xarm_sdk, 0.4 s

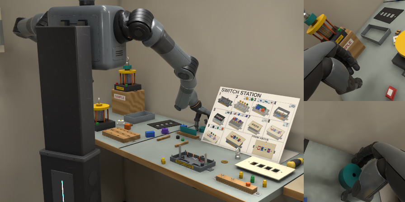R 639 -330 22, 0 0 -100, 68 -73 0, 68, tips 16 4 124, 27 89 125, 6 89 125, -13 40 66. L 578 404 218, 0 -1 -100, -74 67 -1, 17, tips 16 -30 123, 25 -64 125, 6 -63 124, -13 -40 66. Base. Camera -1151 -834 581, 89 41 -21, 42 -91 -1
right.set_servo_cartesian([639.0, -329.6, 21.8, 179.9, 0.2, 43.0])
right.set_gripper_position(605)
right.move_thumb(16.3, 4.1, 123.6)
right.move_index(27.4, 88.8, 124.9)
right.move_middle(5.6, 89.0, 124.8)
right.move_ring(-13.1, 40.3, 66.3)
left.set_servo_cartesian([578.3, 403.7, 218.3, -179.7, -0.4, -132.0])
left.set_gripper_position(147)
left.move_thumb(16.3, -30.4, 123.3)
left.move_index(25.0, -63.6, 124.6)
left.move_middle(5.6, -63.4, 124.3)
left.move_ring(-13.1, -40.2, 66.4)
base.move(0.0, 0.0, 0.0)

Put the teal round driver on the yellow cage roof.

right.set_servo_cartesian([639.0, -329.5, 22.0, 179.9, 0.3, 43.0])
right.set_gripper_position(503)
right.move_thumb(16.4, 10.3, 123.6)
right.move_index(27.2, 83.0, 124.9)
right.move_middle(5.6, 81.6, 124.9)
right.move_ring(-13.4, 41.0, 65.6)
left.set_servo_cartesian([578.3, 403.8, 218.2, -179.7, -0.4, -132.0])
left.set_gripper_position(151)
left.move_thumb(16.4, -30.3, 123.4)
left.move_index(25.1, -63.6, 124.6)
left.move_middle(5.6, -63.9, 125.1)
left.move_ring(-13.3, -40.1, 66.2)
